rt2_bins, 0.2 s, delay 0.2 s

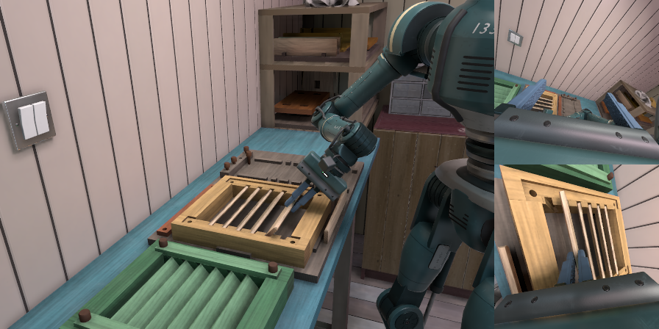R 441 -75 81, 68 -12 -72, 61 -45 66, 8. L 284 101 574, 60 -78 -18, -71 -62 35, 110. Base. Camera 713 720 529, -19 -90 -38, -97 22 -4

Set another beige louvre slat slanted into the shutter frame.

0 133 124 121 128 128 128 255 128 128 128 128 128 128 0 128 128 128
